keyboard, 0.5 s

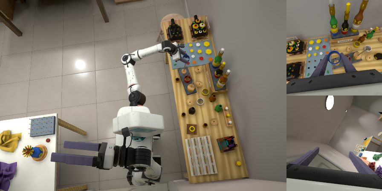R -329 671 62, -97 -24 8, -20 91 36, 128. L 177 1446 801, 57 82 6, 10 1 -99, 53. Base. Camera 1694, -10 94 33, 99 10 0

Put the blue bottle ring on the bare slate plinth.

L> d2 f59 q1 x10
